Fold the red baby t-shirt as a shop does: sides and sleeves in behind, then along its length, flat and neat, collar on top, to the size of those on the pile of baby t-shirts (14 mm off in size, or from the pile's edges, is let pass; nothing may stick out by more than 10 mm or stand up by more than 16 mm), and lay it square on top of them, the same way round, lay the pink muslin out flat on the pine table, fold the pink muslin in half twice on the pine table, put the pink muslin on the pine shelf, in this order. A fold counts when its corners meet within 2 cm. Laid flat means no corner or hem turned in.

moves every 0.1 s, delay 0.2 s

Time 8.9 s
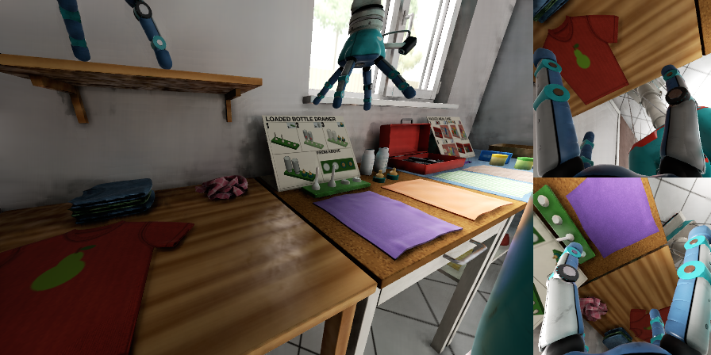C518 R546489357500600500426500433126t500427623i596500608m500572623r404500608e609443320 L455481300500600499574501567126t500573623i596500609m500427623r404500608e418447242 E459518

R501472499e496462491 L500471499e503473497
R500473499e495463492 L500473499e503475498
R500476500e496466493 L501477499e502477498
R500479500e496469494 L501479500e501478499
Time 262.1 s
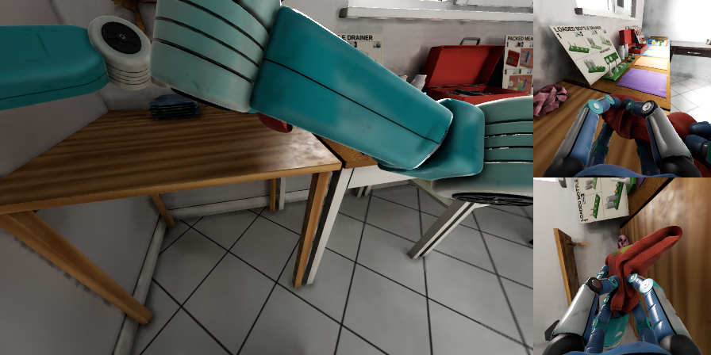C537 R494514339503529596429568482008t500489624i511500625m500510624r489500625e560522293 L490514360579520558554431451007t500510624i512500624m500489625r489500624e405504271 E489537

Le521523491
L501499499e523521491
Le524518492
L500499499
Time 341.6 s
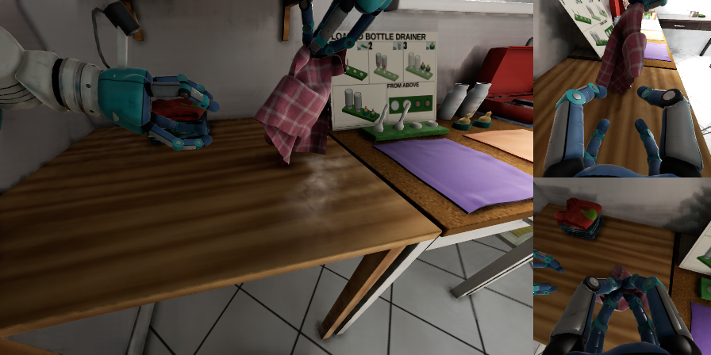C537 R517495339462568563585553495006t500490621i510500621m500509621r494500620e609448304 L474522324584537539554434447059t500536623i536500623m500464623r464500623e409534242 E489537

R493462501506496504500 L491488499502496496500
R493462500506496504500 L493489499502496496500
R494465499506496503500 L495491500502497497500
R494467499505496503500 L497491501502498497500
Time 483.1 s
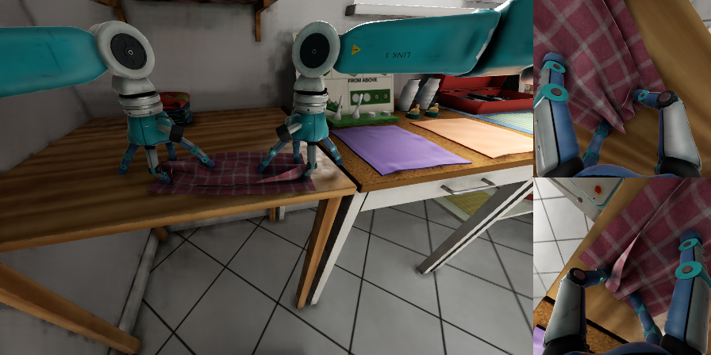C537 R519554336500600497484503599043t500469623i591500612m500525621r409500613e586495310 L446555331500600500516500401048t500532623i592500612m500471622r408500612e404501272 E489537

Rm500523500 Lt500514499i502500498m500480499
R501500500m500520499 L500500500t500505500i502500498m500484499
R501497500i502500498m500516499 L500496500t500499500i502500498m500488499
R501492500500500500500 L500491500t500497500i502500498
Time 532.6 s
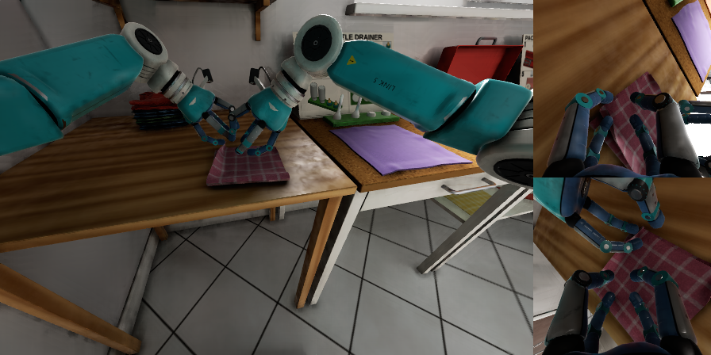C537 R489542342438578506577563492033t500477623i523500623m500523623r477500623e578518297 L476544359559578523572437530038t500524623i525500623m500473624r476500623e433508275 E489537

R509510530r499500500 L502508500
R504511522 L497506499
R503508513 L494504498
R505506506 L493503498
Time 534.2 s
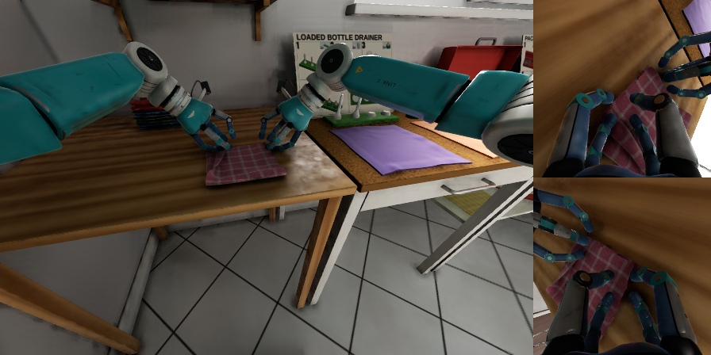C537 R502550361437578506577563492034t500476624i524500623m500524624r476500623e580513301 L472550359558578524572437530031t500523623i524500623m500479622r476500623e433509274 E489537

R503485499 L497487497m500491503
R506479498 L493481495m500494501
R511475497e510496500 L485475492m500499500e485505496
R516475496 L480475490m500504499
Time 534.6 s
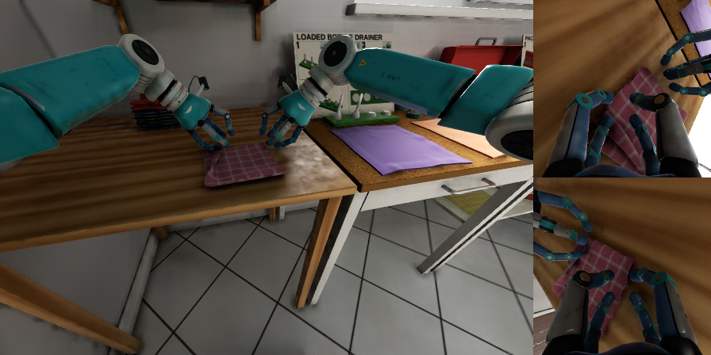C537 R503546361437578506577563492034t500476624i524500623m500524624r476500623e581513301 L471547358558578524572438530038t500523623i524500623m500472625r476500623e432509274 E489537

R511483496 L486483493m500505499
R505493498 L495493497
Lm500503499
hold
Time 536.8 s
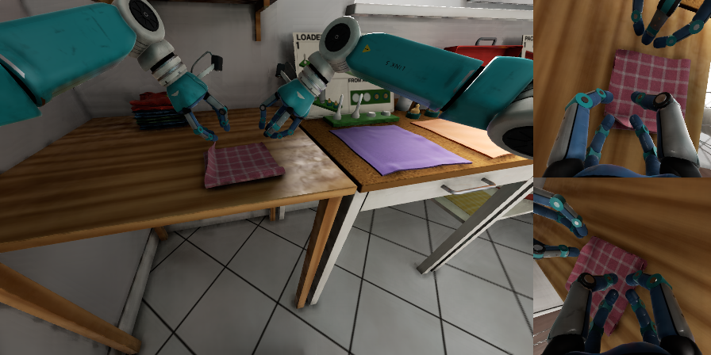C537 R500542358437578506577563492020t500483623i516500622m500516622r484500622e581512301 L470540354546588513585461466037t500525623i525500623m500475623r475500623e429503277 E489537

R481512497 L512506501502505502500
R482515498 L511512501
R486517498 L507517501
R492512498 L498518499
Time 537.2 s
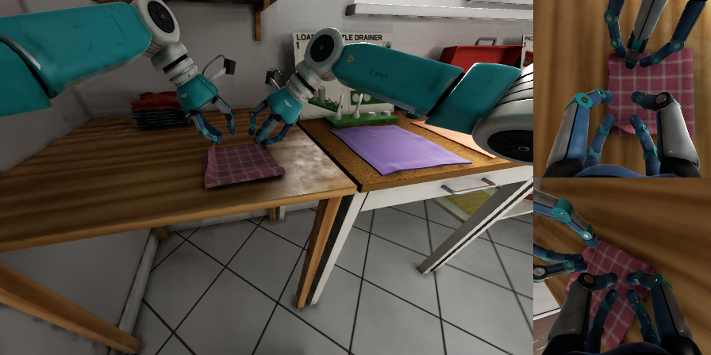C537 R494546357437578506577563492023t500482623i517500623m500518623r483500623e577513301 L474542355542590512581469450037t500525623i525500623m500475623r475500623e432501279 E489537

R498506499 L488515496
L479510494
R500500499 L476506493
L480505494
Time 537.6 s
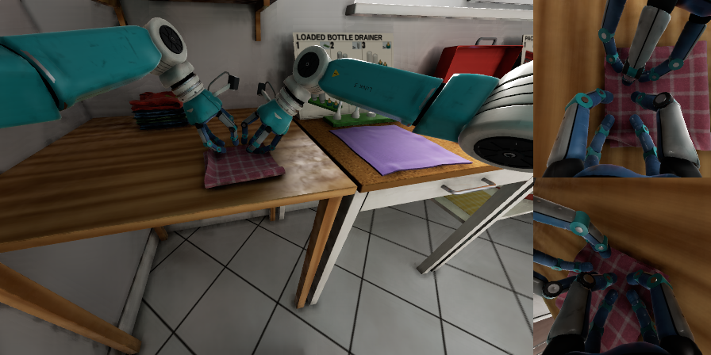C537 R490551357437578506577563492023t500482623i518500623m500518623r482500623e573514301 L473549355542590512581469450037t500525623i525500623m500475623r475500623e433502278 E489537

L488504496
L495502498
Rm500502501 L498500499r499500500
L499492499m500497501
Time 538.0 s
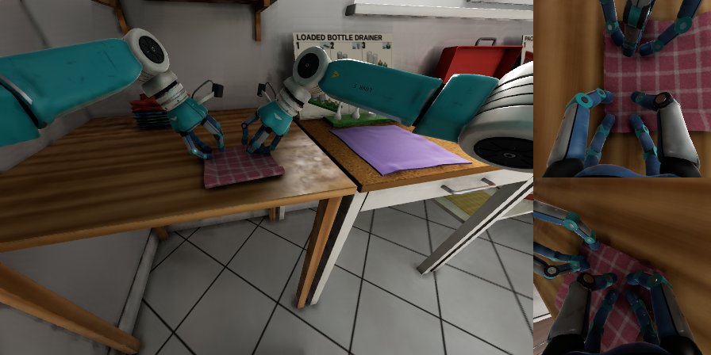C537 R490551357438578506578563492022t500482623i518500623m500517623r482500623e573514301 L466552353542590512581469450035t500525623i525500623m500477623r476500623e428507275 E489537

Rm500503501 L498483499m500496501r498500500
L497477498m500498501
L496476498
Rm500503501 L495481498
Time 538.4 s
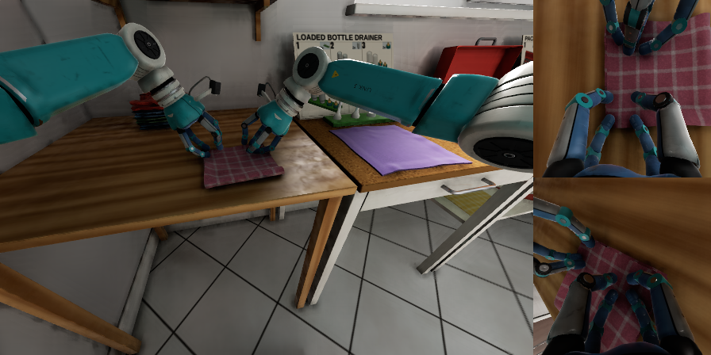C537 R490552357438578506578563492021t500482623i518500623m500516623r482500623e573514301 L465549352542590512581469450037t500525623i525500623m500475623r475500623e427506275 E489537

Rm500504501 L495486498m500501500
L497492498m500501499
hold
hold
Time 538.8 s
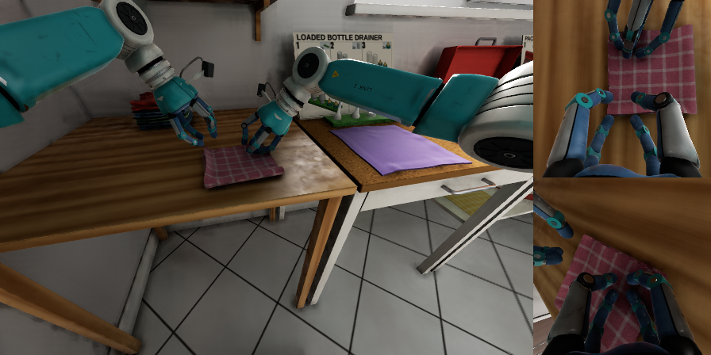C537 R490552357438578506578563492022t500482623i518500623m500517623r482500623e573514301 L463542352542590512581469450038t500525623i525500623m500474624r474500623e424505276 E489537

Rm500504501
Rt500498500i502500500m500507501r498500500 L500499499500499500500t500501500i501500500m500498500r499500500
L499499499499497498500
R500499499i502500500r498500500 L497499499497493496500
R500498499m500507502 L496499499495489493500
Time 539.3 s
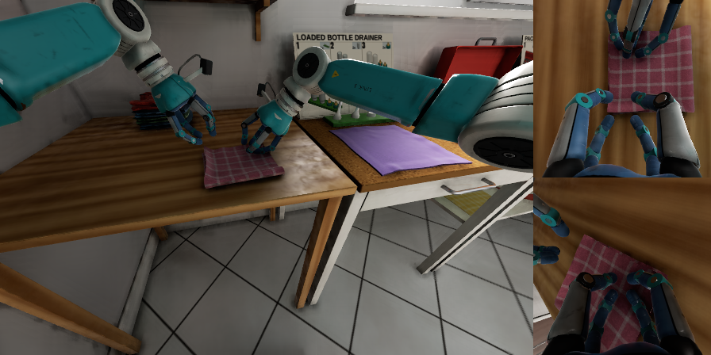C537 R490551357438578506578563492024t500481623i518500623m500518623r482500623e573514301 L462541352542590512581468451038t500526623i526500623m500474623r474500623e424506276 E489537

R501497499m500507502 L495499499494487492500
R501497499 L495499499494486491500
R500496499 L495499499494486491500e493506495
R500496499 L495499499493486490500
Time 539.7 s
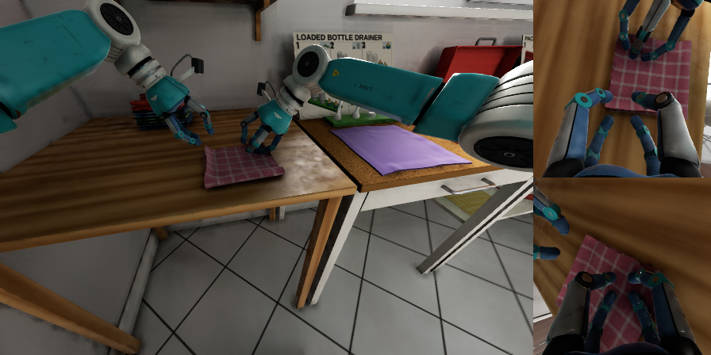C537 R490551357438578506578563492028t500480623i520500623m500521623r480500623e573514301 L461541352549586513584457467039t500526623i526500623m500473623r473500623e423507274 E489537

R500495499m500503501 L495498500494486490500
R500495499m500501500 L497500499494485491500
R500494499m500498499 L497499499493486491500
R499494499m500496499 L497499499493486490500
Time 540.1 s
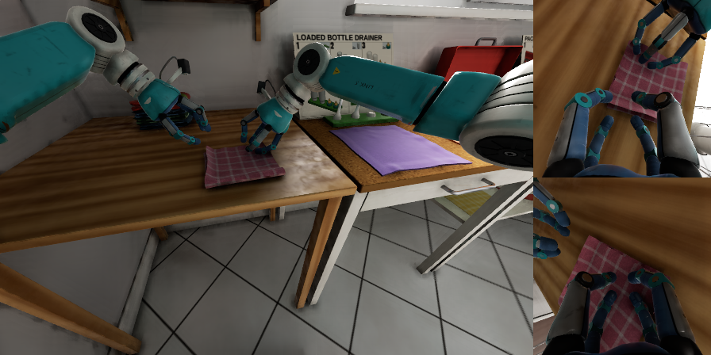C537 R490550356438578506578563492031t500480623i520500623m500524624r480500623e573514301 L459541352558579517581443490039t500526623i526500623m500473623r473500623e421511272 E489537

R499494499m500496499 L497499499494486490500
R499494499 L497500499494485491500
R500494498t500495500i505500500m500503500r495500500 L497500499494486492500
R499493496500503501500t500494500i507500500m500506500r493500500 L498501500495490493500
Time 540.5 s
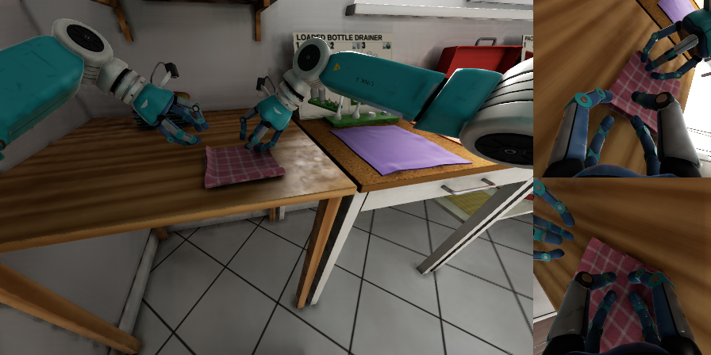C537 R489548356438578506577563492028t500480623i520500623m500521623r480500623e573513301 L457541352565572523572432513039t500526623i526500623m500473623r473500623e421515269 E489537

R496493492500506501500 L499502500497494496500
R491492484501508502500t500497500e502512491 L499505500499497498500
R486491477501509502500e501515488 L499508500
R482491472500510502500 L499510500
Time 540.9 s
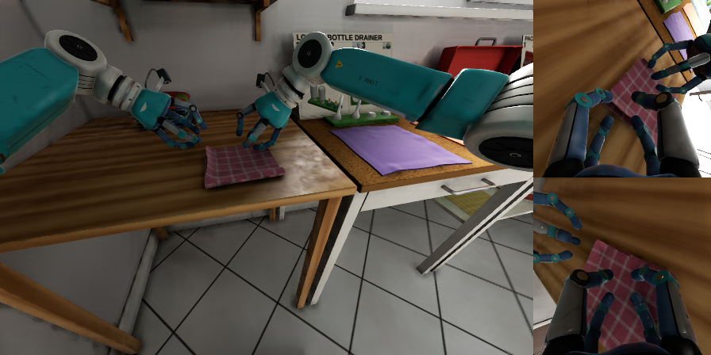C537 R488546354437577510576564488038t500474623i526500623m500526623r474500623e574514301 L457543352567569527563427526039t500526623i526500623m500473623r473500623e421518266 E489537

R479492470500510502500 L499510500
R479495471501508502500 L500508500
R480498474500506502500 L501505500
R480502477500503501500 L505502500
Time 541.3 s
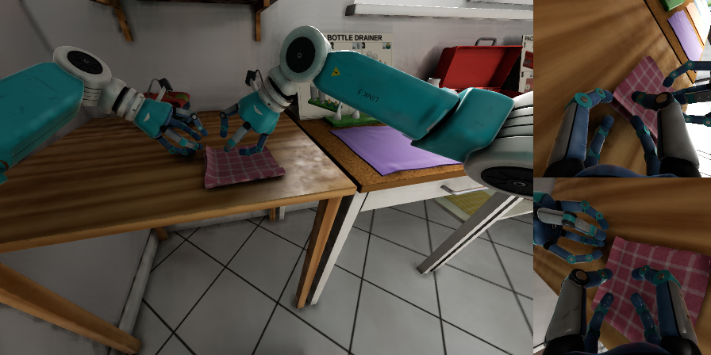C537 R480543343437575520572566478040t500473623i527500623m500527623r473500623e574520296 L456547352568568528563427526039t500526623i526500623m500473623r473500623e421519266 E489537

R481507480 L509501501
R485512485500500500500 L514502502
R491514491 L516503503
R497510493 L512502502
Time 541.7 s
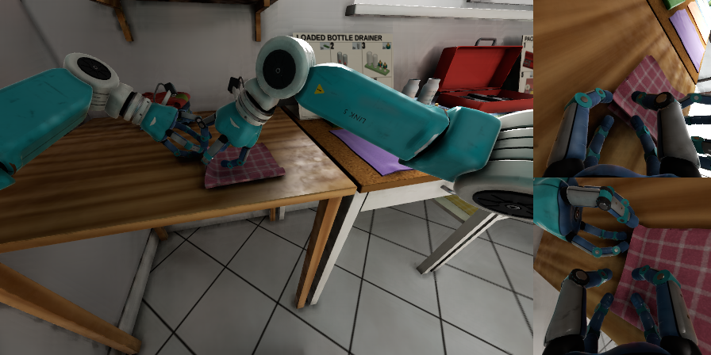C537 R472545334437574523570567475040t500473623i527500623m500527623r473500623e569524292 L459549353568568528563427526039t500526623i526500623m500473623r473500623e423519266 E489537

R501503493
R501499493
R501498494 Lm500498501
hold
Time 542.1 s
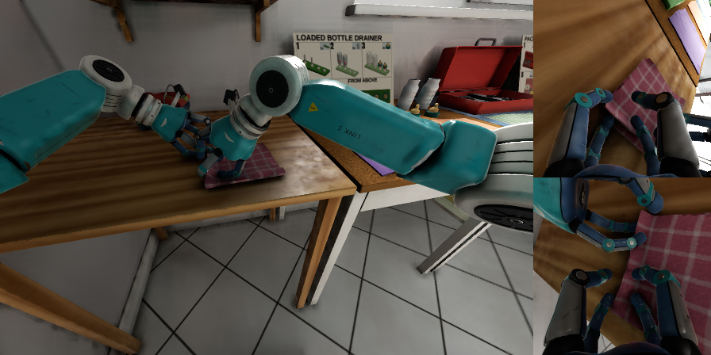C537 R471549331437574522570567475040t500473623i527500623m500527623r473500623e568527290 L463550354568568528563427526038t500526623i526500623m500475623r473500623e425518267 E489537

R500499499
Lm500497501
hold
hold
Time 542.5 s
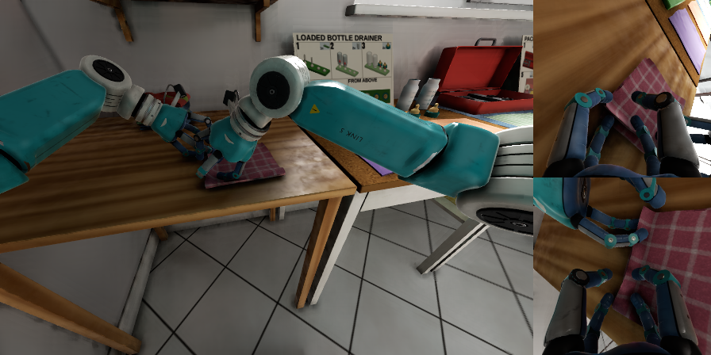C537 R471550330437574522570567475040t500473623i527500623m500527623r473500623e569527289 L463550354568568528563427526038t500526623i526500623m500475623r473500623e425518267 E489537

R500495500
R500492500 Lm500497501
R496492502
R492494504
R493499503
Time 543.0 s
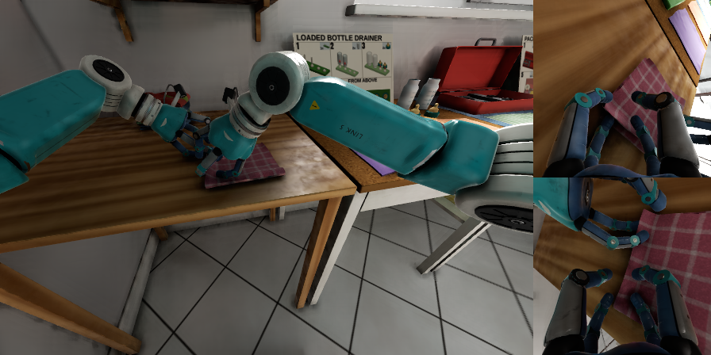C537 R471548330437575522570567475040t500473623i527500623m500527623r473500623e569527289 L463550354568568528563427526039t500526623i526500623m500474623r473500623e425518267 E489537

R497503501 Lm500497501
R500505500
R500504499
Lm500496500
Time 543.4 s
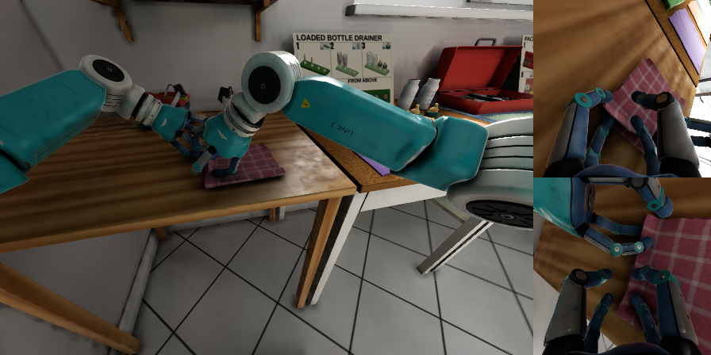C537 R468549331437574522570567475040t500473623i527500623m500527623r473500623e566526290 L463550354568568528563427526039t500526623i526500623m500474623r473500623e425518267 E489537

hold
R500498498
R499498496
R499498494
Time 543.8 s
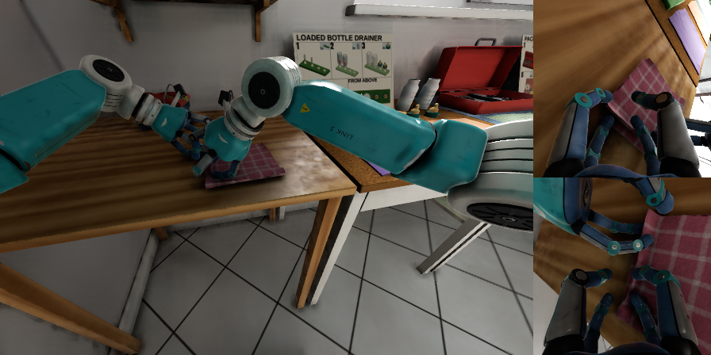C537 R468550331437574522570567475040t500473623i527500623m500527623r473500623e566526290 L463550354568568528563427526039t500526623i526500623m500474623r473500623e425518267 E489537

R499498494
R500498495
R500498496
hold
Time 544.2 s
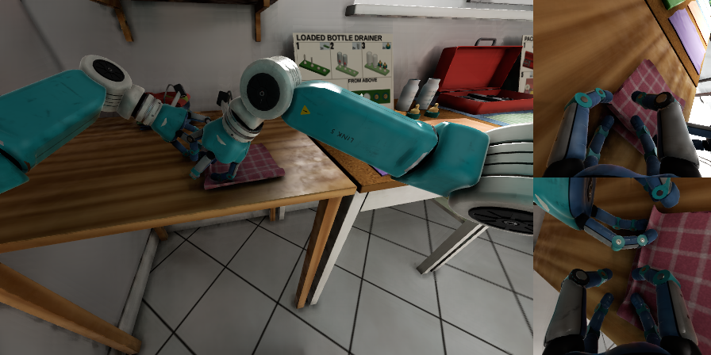C537 R468550329437574522570567475040t500473623i527500623m500527623r473500623e566527289 L463550354568568528563427526039t500526623i526500623m500474623r473500623e425518267 E489537

hold
hold
R501492499 L498498498m500495501
R503486500 L495497498
R507483504 L489496497
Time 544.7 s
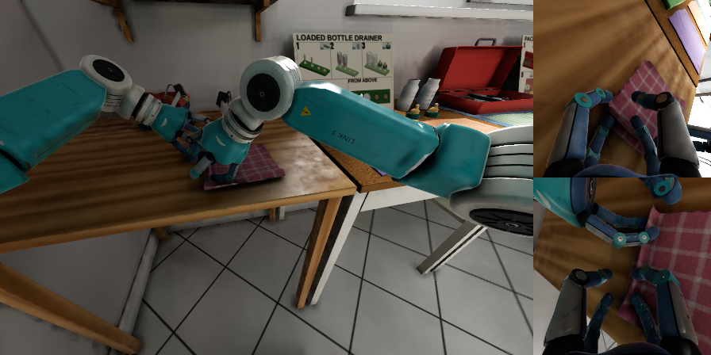C537 R468550328437575522570567475040t500473623i527500623m500527623r473500623e566527289 L463550354568568528563427526039t500526623i526500623m500474623r473500623e425518267 E489537

R511484507e506497504 L486496496m500497501
R516487512 L487497497m500499501
R519492516t500504500i496500500m500496500r504500500 L491497498m500503500
R521495519500498500500i495500500m500495500r505500500 L494495498
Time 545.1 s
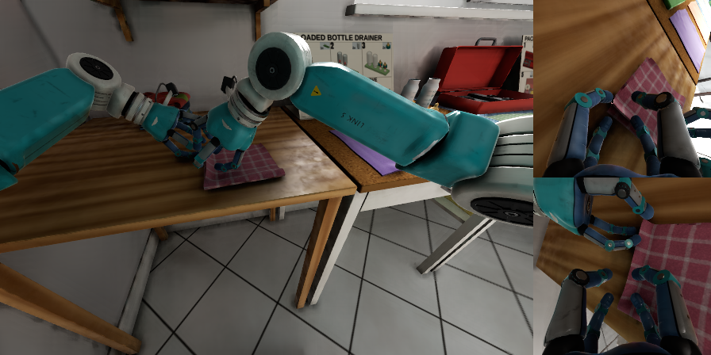C537 R471543331437574522570567475040t500473623i527500623m500527623r473500623e568525291 L458549353568568528563427526043t500526623i526500623m500470624r473500623e423519266 E489537

R520497520500496499500t500504500i495500500m500495500r505500500 L495494498m500503499
R520499522500491498500t500501500i499500500m500499500r501500500 L495490498
R520500523500487497500t500502500i497500499m500496499r504500499 L496486497t500498500i498500500m500503499r501500500
R517501520500486497500t500503500i497500500m500497500r504500500 L498485497500501501500t500499500i499500500m500502500
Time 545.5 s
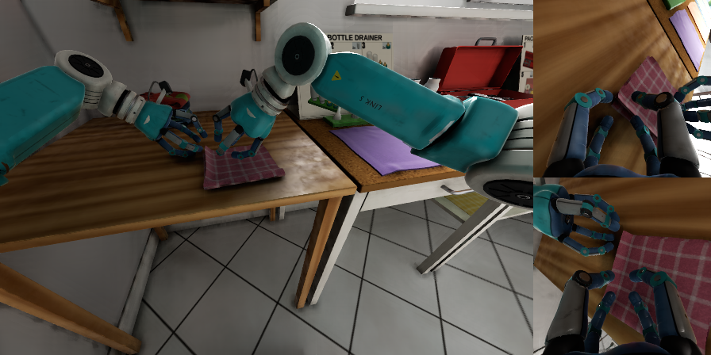C537 R480542339437575519572566478032t500477623i522500623m500522623r478500623e574523294 L455548352568568528563427526040t500526623i526500623m500473624r473500623e422519266 E489537

R512501516500487497500t500501500i499500500m500499500r501500500 L499487498501503502500
R507501512t500502499i497500499m500497499r503500499 L500491499504508505500r501500500
R504501509t500503500i498500500m500498500r502500500 L501494498506513508500
R503501506500499500500t500502500i497500499m500497499r503500499 L502495498507515510500
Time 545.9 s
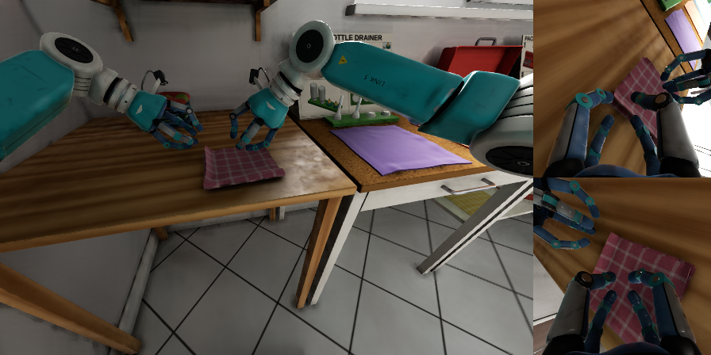C537 R486543347437578507577563492027t500479623i520500623m500520623r480500623e576516299 L454543352567569527565428523037t500525623i525500623m500475623r474500623e420518266 E489537

R503501505t500501500 L503495499507516510500
R503501505t500500501i499500501m500500501r500500501 L504497499507516510500
R502501505t500501500i499500500m500498500r502500500 L505496499507515510500
R502500505t500502499i498500499 L506496498507515510500
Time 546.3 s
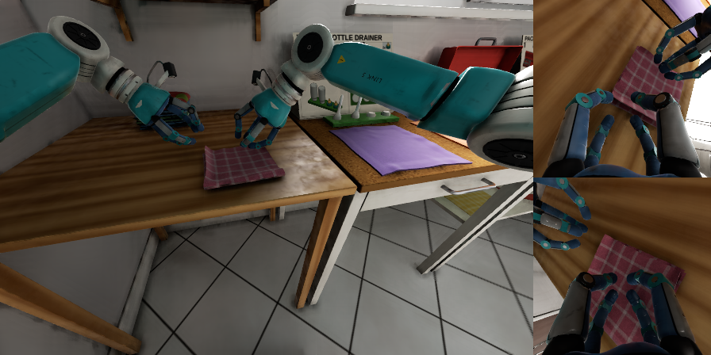C537 R488544350437578506577563493023t500482623i518500622m500517622r483500622e576514301 L455542351562576519578437500037t500525623i525500623m500475623r475500623e419514269 E489537

R501500504t500501500i500500501m500501500r499500500 L507496498508515510500
R501500503i501500501m500501501 L508497499507515510500
R501501502t500499501 L509497499507515510500
L509498499507515510500
